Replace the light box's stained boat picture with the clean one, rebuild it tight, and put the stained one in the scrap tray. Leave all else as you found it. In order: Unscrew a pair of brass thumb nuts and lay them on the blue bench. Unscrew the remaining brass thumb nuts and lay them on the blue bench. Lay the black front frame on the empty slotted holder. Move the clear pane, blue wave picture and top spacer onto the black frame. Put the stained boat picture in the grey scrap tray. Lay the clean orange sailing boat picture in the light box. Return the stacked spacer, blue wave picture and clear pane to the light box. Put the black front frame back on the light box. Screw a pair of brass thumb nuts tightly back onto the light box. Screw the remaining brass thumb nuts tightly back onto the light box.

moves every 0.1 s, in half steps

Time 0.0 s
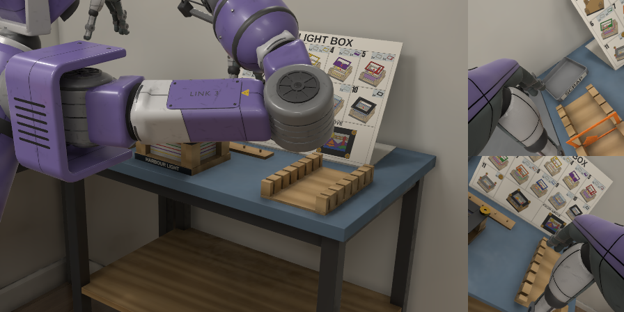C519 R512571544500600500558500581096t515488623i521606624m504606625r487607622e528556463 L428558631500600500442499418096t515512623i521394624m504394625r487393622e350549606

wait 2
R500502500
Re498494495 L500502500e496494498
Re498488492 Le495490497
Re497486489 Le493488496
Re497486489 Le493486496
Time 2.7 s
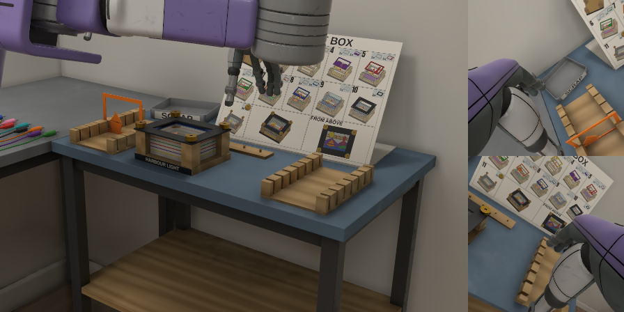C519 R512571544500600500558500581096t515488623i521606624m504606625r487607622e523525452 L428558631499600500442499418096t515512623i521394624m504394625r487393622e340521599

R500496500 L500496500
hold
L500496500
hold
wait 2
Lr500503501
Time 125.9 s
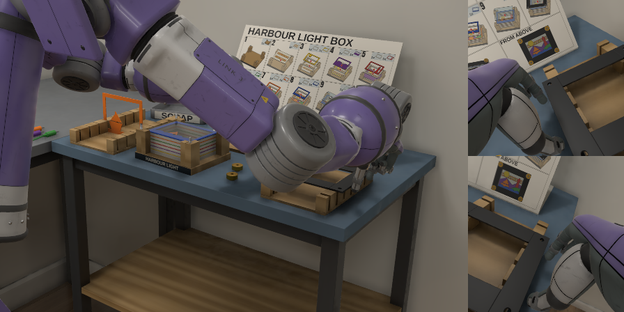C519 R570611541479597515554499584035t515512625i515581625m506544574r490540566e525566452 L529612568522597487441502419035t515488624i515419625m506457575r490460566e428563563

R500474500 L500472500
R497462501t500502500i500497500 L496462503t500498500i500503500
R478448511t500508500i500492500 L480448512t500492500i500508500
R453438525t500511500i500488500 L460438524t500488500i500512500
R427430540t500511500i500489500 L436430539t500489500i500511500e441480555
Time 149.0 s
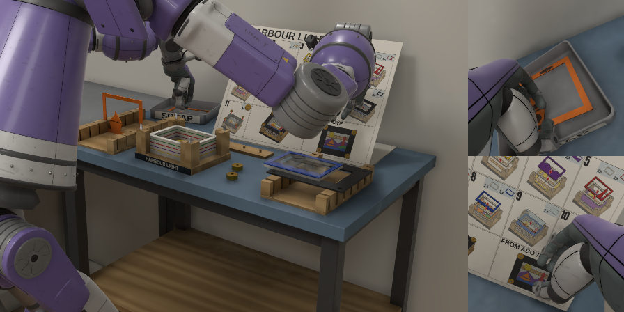C519 R562593594480597515555499584023t515528624i524565625m506566625r490540566e535562496 L470616675494599484477483404008t518470607i518437608m506457574r490460566e398557627

R409472526496500495500 L497450501t500501499i500499499e491476513
R393468531496500495500 L492430502500504500500e479468518
R387464533496498495500 L478418504501512498500t500501500
R380464534496498495500 L443422508505530496500
R383462533497500494500 L408438515508548493500
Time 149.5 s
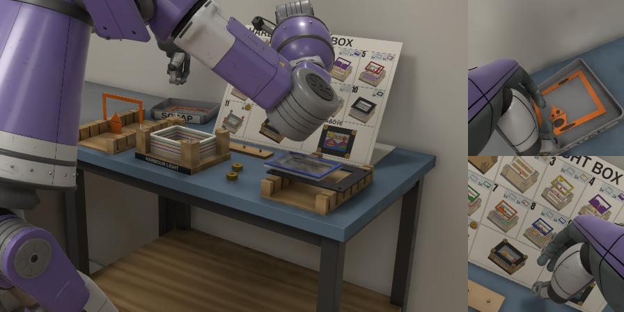C519 R534585602484598512555499584023t515528624i524565625m506566625r490540566e533566506 L464598676494599487467486407010t518471606i518436607m506456574r490460566e388550631

R380464534497500494500 L384462518509560491500
R379466536496500495500 L374482519509566491500
R382472535496498495500 L376498520509566491500
R383480533496498495500 L386500519509560491500
R380490534496500495500 L410500516506544492500
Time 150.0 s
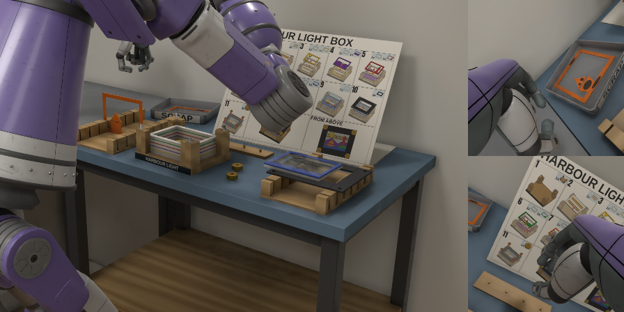C519 R503577611489599508554499584023t515528624i524565625m506566625r490540566e524569529 L433593681497600498421497438010t518471607i518436607m506456574r490460566e355541625

R376502534496500495500 L440500511505530496500
R377512536496500495500e441494582 L471502507
R379520536496498495500e461470579 L492500502500504500500
R379524536496498495500e469450583
R381526532496500495500e466440586
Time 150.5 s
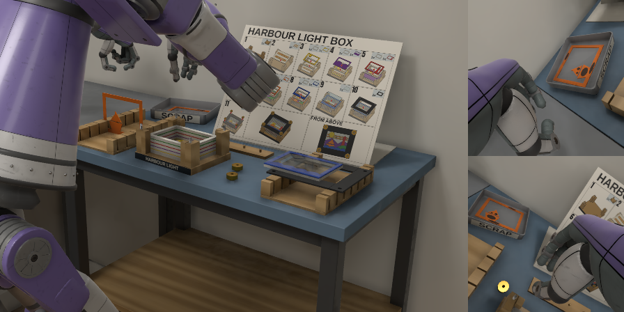C519 R471580620494600504554500584023t515528624i524565625m506566625r490540566e511565552 L425593683500600500414500450010t518471607i518436607m506456574r490460566e350538622

R380524534496500495500e448440586
R383524533496498495500e434442578
R386524532496498495500e424440571
R397522527497500496500e423440559
R423516521499500497500e439452542
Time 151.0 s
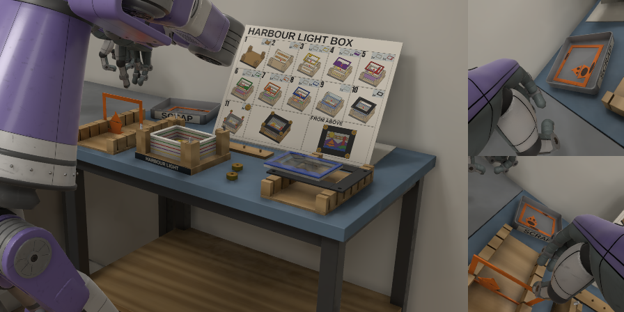C519 R441587629500600500554500584023t515528624i524565625m506566625r490540566e494548572 L425593683499600500414500449010t518471607i518436607m506456574r490460566e350538622

R451510515e459464526
R478504507e482482513
hold
hold
R500498500500500500500
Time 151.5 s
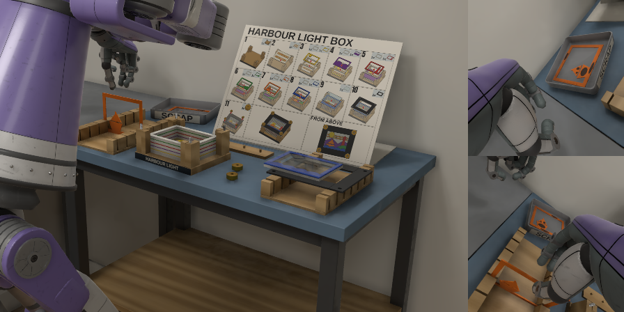C519 R434588631500600500554500584023t515528624i524565625m506566625r490540566e488544575 L426593683499600500414500449010t518471607i518436607m506456574r490460566e350538622

R500502500
R500510500
R503522499
R503530499
R502532501
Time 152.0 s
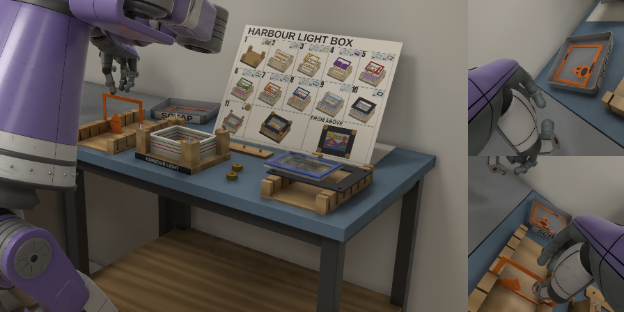C519 R435592631500600500554500584023t515528624i524565625m506566625r490540566e488546575 L425593683499600500414500449010t518471607i518436607m506456574r490460566e350538622

R502530501
R500524500t500502500i500498500m500497500
Rt500504500i500496500m500495500
R500502500t500504500i500496500
R500500500t500504500i500496500m500495500
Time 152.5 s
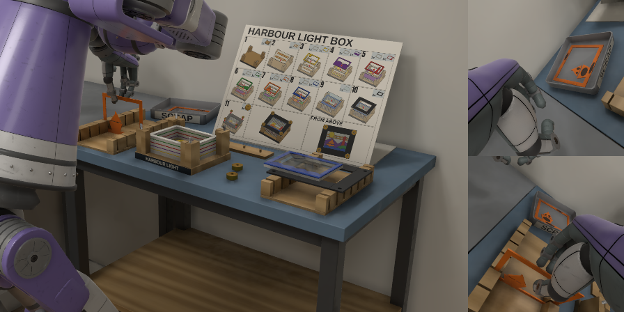C519 R435597631500600500554500584016t515531624i524562625m506562625r490540566e488548574 L425593683499600500414500449010t518471607i518436607m506456574r490460566e350538622

Rt500504500i500496500m500495500
Rt500504500i500496500m500495500
Rt500504500i500495500m500495500
Rt500504500i500495500m500495500
Rt500504500i500495500m500495500
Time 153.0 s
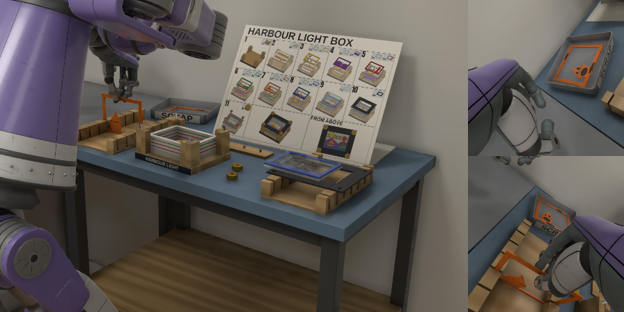C519 R435597631500600500554500584003t515537624i524556625m506554625r490540566e488548574 L425593683499600500414500449010t518471607i518436607m506456574r490460566e350538622

Rt500504500i500495500m500496500
Rt500504500i500496500m500500499 L498500499501500498500
R498492499497502501500t500504499i499498499m500497498 L493500487505498496500
R498482499t501512495i498495497m500493496r500500498 L486502470511494492500
R498474499500500500500t502519492i497491496m499489495r500500497 L479504450518492487500
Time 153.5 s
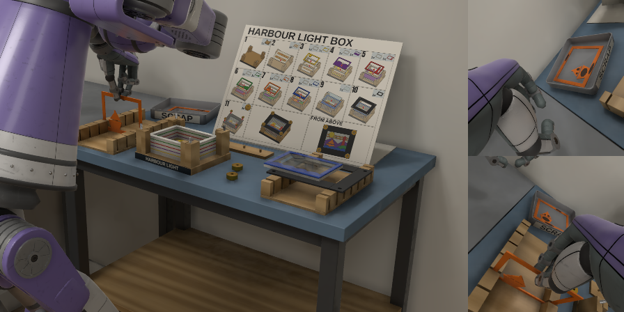C519 R435595631500600499555501584000t515539624i523553625m506553625r490540566e488547574 L424594681502600504415504448010t518471607i518436607m506456574r490460566e346536620

R501472498t502520491i498490496 L473504436520488483500
R500472500m499490495r500500497 L470504432521488482500
R500474500t502520492r500500497e502482505 L479504441516492483500
R500478500 L484504453511494488500
R502480501r500500497 L487504461510494490500
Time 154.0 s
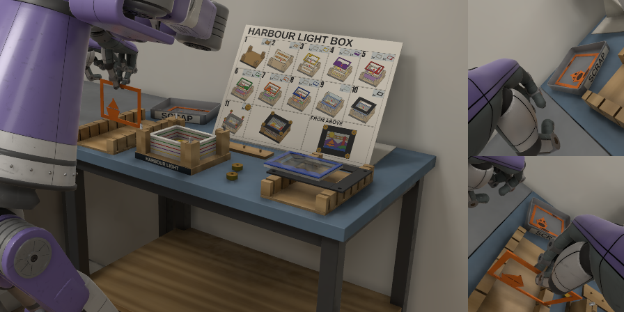C519 R435588631500600500554500584000t515540624i524552625m507552625r490540561e488544575 L418594666515597521422524443010t518471607i518436607m506456574r490460566e333522610

R500482500 L487504461512494490500
R500480500e503482506 L485504460512494490500
R504478502501498498500r500501498e507472508 L482504461513492489500
R514470507500496496500e511460508 L481504454516490486500
R525462513500494491500e514458507 L483504443520490483500
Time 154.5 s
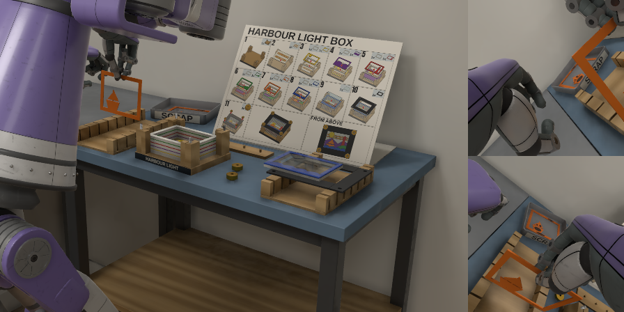C519 R436582631501600500553499585000t515540624i524552625m507552625r490541558e490538577 L414595656522591534429539441010t518471607i518436607m506456574r490460566e330515607

R533458515499492488500r500501498e520450506 L484504437521490482500
R551448523498486487500e538436502 L492506430527486478500
R571436533497480489500e554430492 L503504422536484474500
R557458521493480510500e564452482 L524504425539484473500
R528486503487484534500e563482475 L543502432541482474500
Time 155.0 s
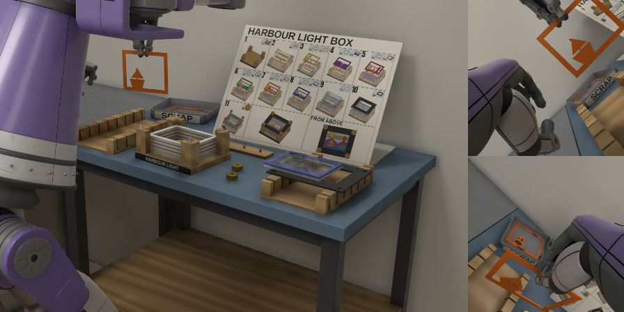C519 R449569637507600498541499591000t515540624i524552625m507552625r490542556e501523576 L414595638534572560447567449010t518471607i518436607m506456574r490460566e331526607

R503512490482490547500e557504474 L560502442542480477500e551652507
R490520485482494547500e545518474 L574500451541482479500
R490522485486496540500e534528479 L584500456543482480500
R492514489489498530500 L584500461540482480500
R495508493493498517500 L569500469531486485500
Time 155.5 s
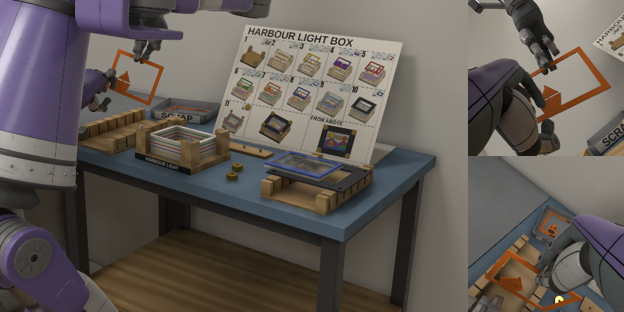C519 R447573633471594484531525592000t515540624i524552625m507552625r490542556e511528570 L433594625533537587471591472010t518471607i518436607m506456574r490460566e349565605

R498502499 L545498479521492491500
L522500489512496495500
hold
hold
Rt503520492r500501500
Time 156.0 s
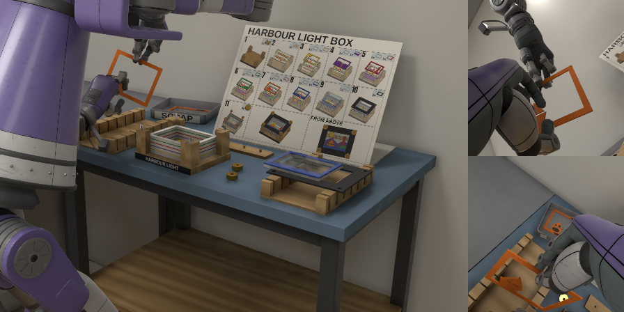C519 R446573633469593483530527592000t515540624i524552625m507552625r490542556e512528569 L439593622530526592476595481010t518471607i518436607m506456574r490460566e356573602

hold
L500500504496500503500
L500500509494500506500
L499500515493500510500
L499502520494500511500
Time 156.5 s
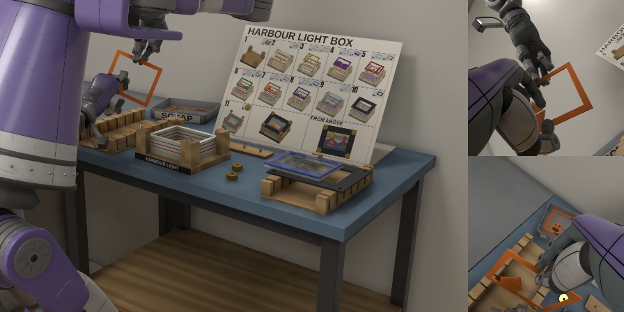C519 R446573633469593483530527592000t516540624i524552625m507552625r490543556e512528569 L439594624529531591472593477010t518471607i518436607m506456574r490460566e355571603

L501504523496500507500
L504506522
L505504516
L504504509
hold
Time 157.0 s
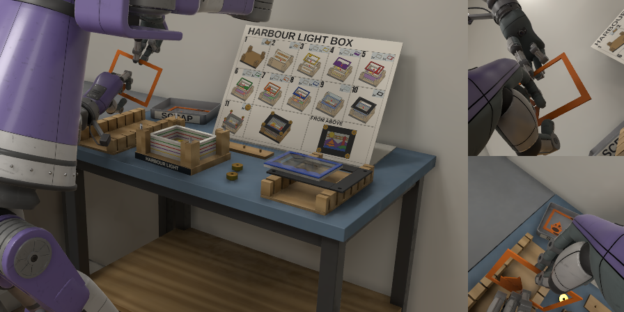C519 R446573633469593483530527592000t516540624i524552625m507552625r490543556e512528569 L440595629528533590470592476010t518471607i518436607m506456574r490460566e355570605

hold
L500500500t500498500i500502500
Lt500495500i500505501
hold
Li501505500
Lt500498500i501506500
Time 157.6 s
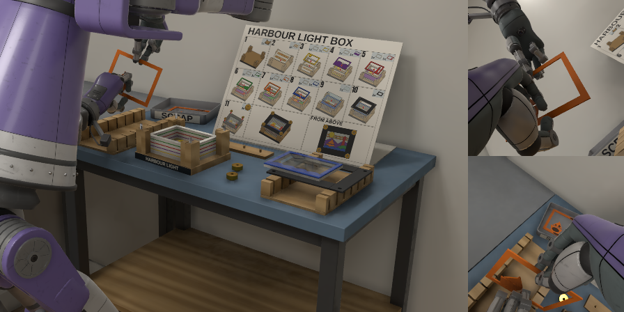C519 R446573633469593483530527592000t516540624i524552625m507552625r490543556e512528569 L440595629528533590470592476003t518467607i518441608m506456574r490460566e355570605

Lt500503500i501506500
Li501505500
Lt500502499i500503499
Lt500497499i500502498m500500499
Lt500498500i500502500m501500500
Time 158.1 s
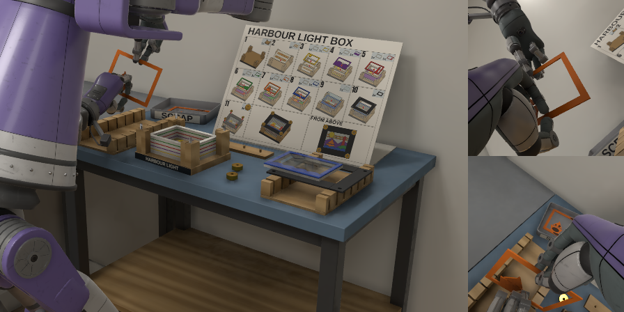C519 R446573633469593483530527592000t516540624i524552625m507552625r490543556e512528569 L440595629528533590470592476001t518467606i519446607m506456574r490460566e355570605

Lt500495500i500503500m500500501
Lt500499500i500501500m500500501
Lt500497498i500503497m500500499r500500499
Lt500495497i501505496m500500497r500500497
Li501506496
Lt501493497i502508496m500500497r500500497
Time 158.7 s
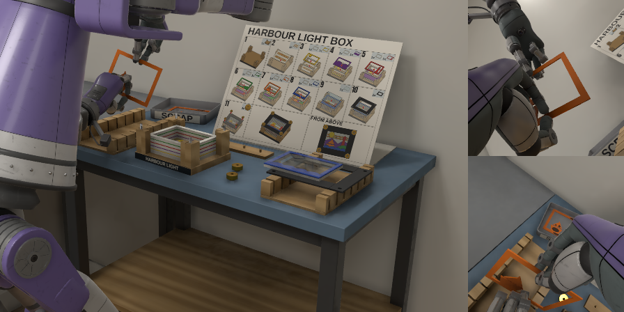C519 R446573633469593483530527592000t516540624i524552625m507552625r490543556e512528569 L440595629528533590469592476000t517466607i519446608m506456572r490460563e355570605

Lm500500497r500500497
Lm500500497
Lm500500497r500500497
Rt502516494i498492497m499492497
Rt501506498i499497499m499497499 Li499506496m500500497r500499497
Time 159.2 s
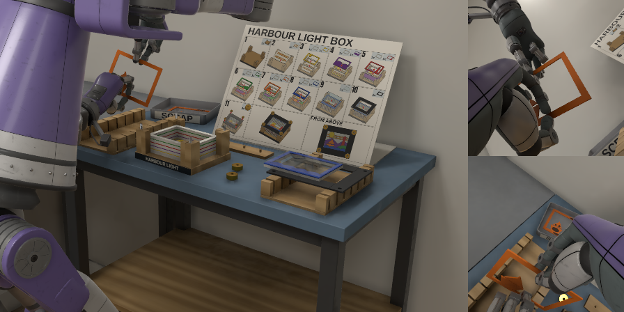C519 R447573633469593483530527592000t516540624i524552625m507552625r490543556e512528569 L440595629528533590470592476000t518466607i521448608m506456568r490460559e355570605

Rt500499500i500501500m500501500
Rt500499500i500501500 Lt500493496m500500497r500499498
Rt500499500i500502500m500502500
Rt500498500i500502500m500502500 Lm500499498r500499499
Rt500495500i500506500m500506500r500499501
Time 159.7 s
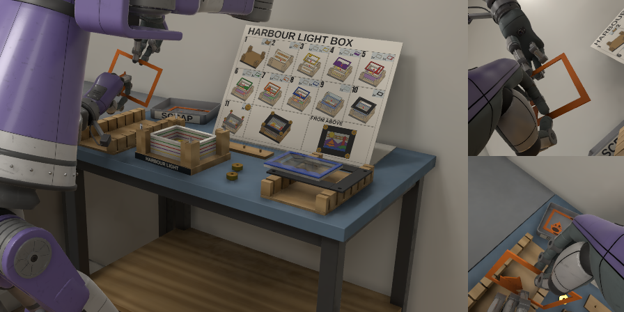C519 R446573633469593483530527592002t516538624i524554625m507554626r490543556e512528569 L440595629528533590469592476000t517466607i519447609m507456564r490458557e355570605

Rt500492500i500508500m500508500r500498505
Rt499495500r500499505 Lm500499499r499499499
Rr500499505
Rr500499505
Rr500499505
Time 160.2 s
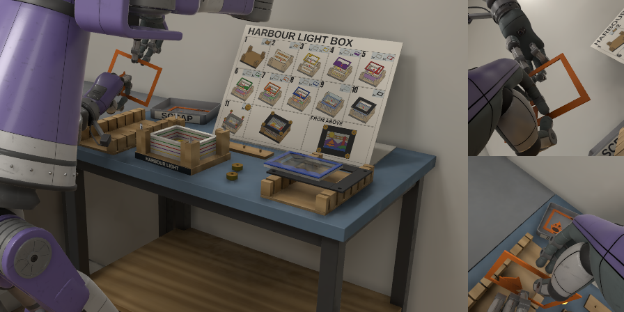C519 R446573633469593483530527592016t515531624i524562625m507562626r490541562e512528569 L440595629528533590470592476000t517466607i519447609m507455563r489457556e355570605

hold
R502494501
R505484503
R511470506
R517462507
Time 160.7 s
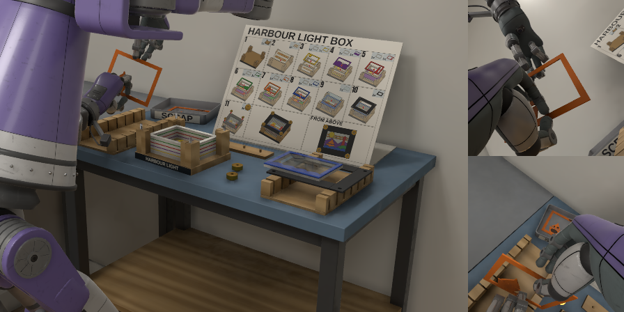C519 R447570634469593483530527592016t515531624i524562625m507562626r490541566e512527569 L440595629528533590470592476000t517466607i519447609m507454563r489457555e355570605

R542466497503502499500
R572480484503504499500 L501500503
R598500468505506498500e574502442 L507496513495500502500
R616516460508506498500e584508422 L515488528486500504500
R621524455508508498500e584514411 L528480553475500509500
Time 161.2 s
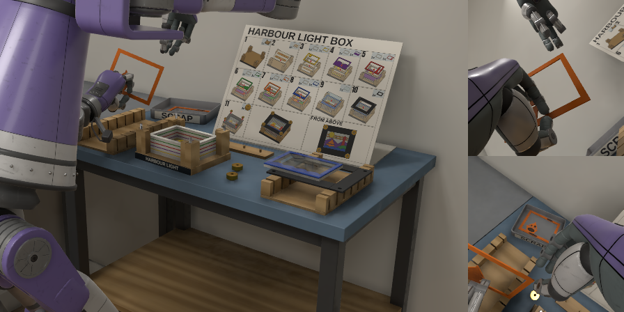C519 R468567629470595488534522591016t515531624i524562625m507562626r490541566e527526558 L441594632528537588468590472000t517466607i519447609m507454563r489457555e354568606

R624524455506508497500e575516406 L539472575464500513500e503458545
R623524456506508497500e564514400 L547472570454502514500e511458547
R623522456509508496500e554510398 L551474554451502515500e520464543
R621524455509508496500e545510397 L553484533450502517500
R619524455506508497500e537508400 L555488520451502515500
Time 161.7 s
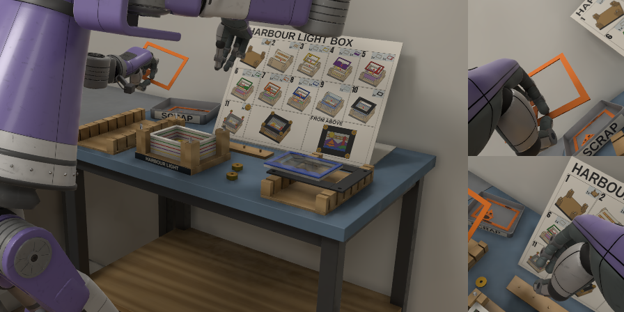C519 R500573617472596498541514590016t515531624i524562625m507562626r490541566e543529531 L453590647521572566457568440000t517466607i519447609m507454563r489457555e359559617

R621524455506508497500e527504401 L556492509451504515500
R624524455506508497500e520502402 L555494502449502516500
R622520458509508496500e513500412 L556496489450502517500
R624526455508508498500e508500416 L557500474450502517500
R621524455508508498500e503498427 L554498454451502515500
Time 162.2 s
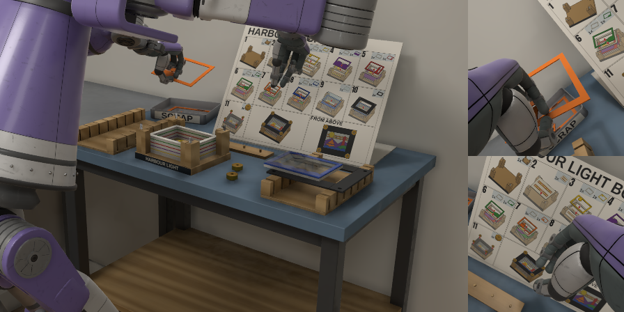C519 R533579605475597506548507588016t515531624i524562625m507562626r490541566e548530506 L468589644509596528449529419000t517466607i519447609m507454563r489457555e376557625

R623524456509508496500e500496436 L553498438454502514500
R618522456507508495500 L543500441464502513500
R605520460506506497500 L526502459477502508500
R584514470506506497500 L513500480489500503500
R556512480 L504502493496500500500
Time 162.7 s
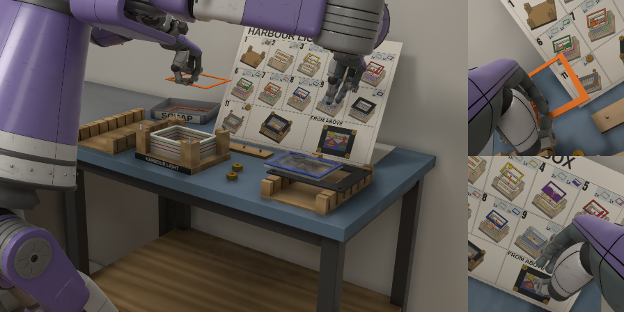C519 R562585594479597514553499585016t515531624i524562625m507562626r490541566e547530493 L477589631501600501446501416000t517466607i519447609m507454563r489457555e391559626

R528506490
hold
hold
hold
hold
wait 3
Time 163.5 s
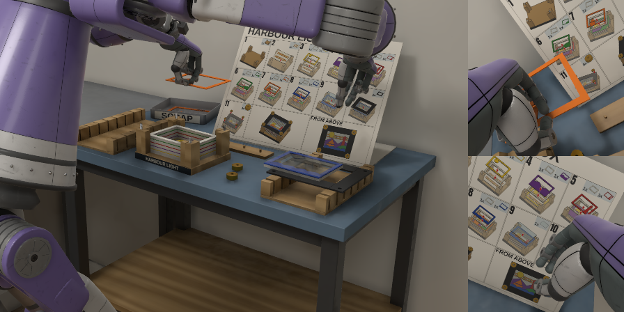C519 R565585593479597515554499584016t515531624i524562625m507562626r490541566e547530492 L477589631501600500446501416000t517466607i519447609m507454563r489457555e391559626

B497499500
R499500502 B488494500
R498498499 L499498497 B475487500
B463481500
L500496491502500501500 B453477500
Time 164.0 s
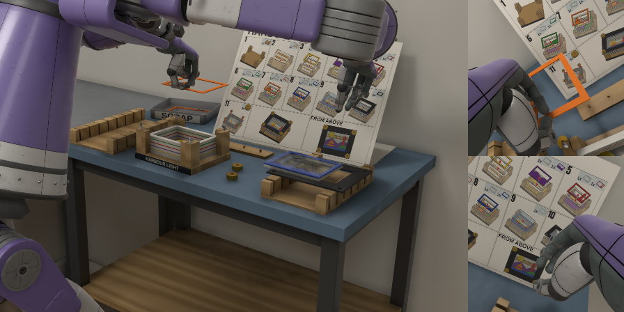C519 R563585581479597515554499584016t515531624i524562625m507562626r490541566e546530483 L475589618501600500446500416000t517466607i519447609m507454563r489457555e389559616

B447474501
L498498499 B446473501
B449474500
B456478500
B467483500
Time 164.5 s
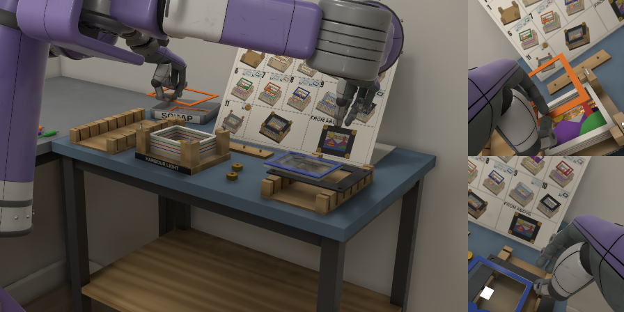C519 R558585551479597515554498584016t515531624i524562625m507562626r490541566e541530453 L470589588500600501446501416000t517466607i519447609m507454563r489457555e385559587

B480490500
hold
hold
hold
hold
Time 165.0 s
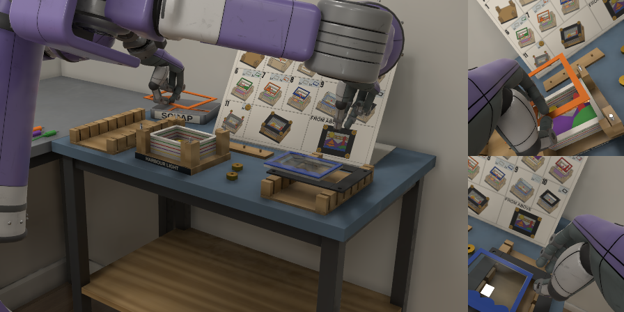C519 R558585549479597515554499584016t515531624i524562625m507562626r490541566e540530448 L470589586500600500446500416000t517466607i519447609m507454563r489457555e384559581

hold
hold
hold
L501512503
L502526501498502499500
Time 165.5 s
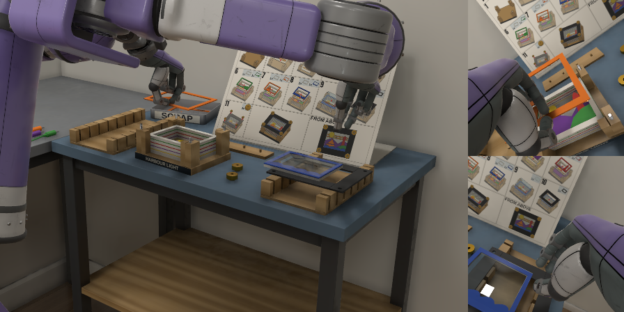C519 R558585549479597515554499584016t515531624i524562625m507562626r490541566e540530448 L470591586500600500446500416000t517466607i519447609m507454563r489457555e384559581

L504542502498504499500
L504552505496504498500
L504556505496504500500
L503550504
L502542501
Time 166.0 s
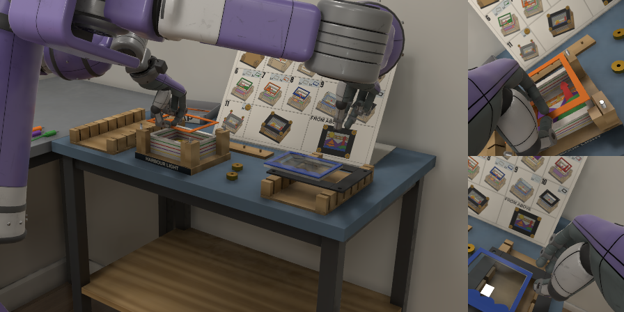C519 R558585548479597515554499584016t515531624i524562625m507562626r490541566e540530448 L471604587500600497443498418000t517466607i519447609m507454563r489457555e381563578

L502534501
L500526500
L500520500
L500516500
L500514500t501494497i501505498
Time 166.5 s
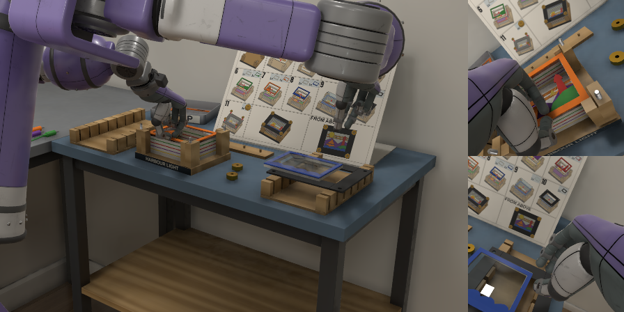C519 R558585548479597515554499584016t515531624i524562625m507562626r490541566e540530448 L471610587501600498444498417000t517466607i519447609m507454563r489457555e381566576

L500508500t500498499i500502499e496496503
Lt500501500i500499500
Lt500502500
Lt500503500i500497500
Lt500505500i499492499m500501503r500501503
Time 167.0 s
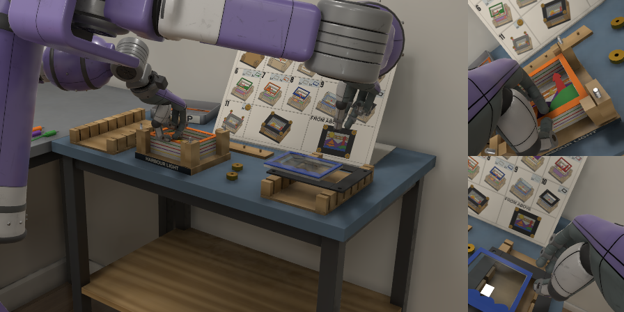C519 R558585548479597515554499584016t515531624i524562625m507562626r490541566e540530448 L471610587501600498443498418004t517468607i519445609m507455563r489457556e381565576

L500500500t500506500i499490499m500502507r500501505
Lt500503499m500502507r501501505
Lt500499499m500501507r501501505
Lm500500505r500501505
L500498500r500501505
